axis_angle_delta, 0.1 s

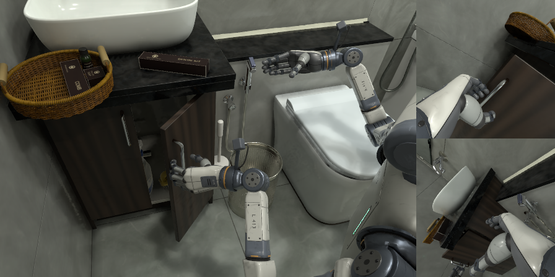R 431 -328 695, 43 89 -15, 88 -45 -16, 96, tips 15 -12 123, 21 106 124, 4 106 125, -13 107 122, -28 104 102. L 554 26 540, 82 -47 -33, -50 -87 -1, 41, tips 15 -18 124, 22 -75 125, 4 -75 125, -12 -77 121, -27 -77 109. Camera 206 490 1165, 37 -63 -68, -86 -50 0

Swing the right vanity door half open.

right position: 0.0 0.0 0.0
left position: 0.0 0.0 0.0; gripper: 4.4; thumb: 0.0 0.1 0.0; index: 0.0 -0.2 0.0; middle: 0.0 -0.1 0.0; ring: 0.0 -0.1 0.0; little: 0.0 -0.1 0.0
